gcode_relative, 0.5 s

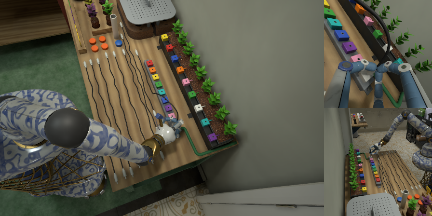R 639 -154 86, 82 43 -38, 52 -84 16, 1, tips 0 -12 132, 3 4 132, -7 6 132. Base. Camera 379 -404 929, 23 36 -90, 93 -35 9

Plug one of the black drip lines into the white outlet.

G91 G1 X0.5 Y0.2 Z-8.2 A0.0 B0.0 C0.0 S16.6
